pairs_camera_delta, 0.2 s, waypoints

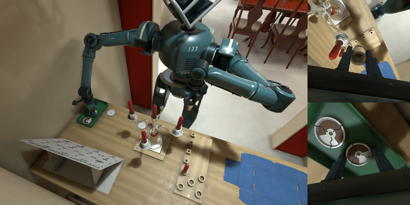R -429 70 1167, -4 65 76, -54 -65 53, 63. L 168 12 775, -1 65 76, 91 -31 28, 30. Base. Camera 961, 1 -64 -77

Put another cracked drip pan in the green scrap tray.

R: position x=+0 y=-10 z=-10 rotation rx=+0.0 ry=+0.0 rz=+0.4 | L: position x=+0 y=+0 z=+0 grip=-9 | base forward=+0 left=+0 turn_left=+0.0
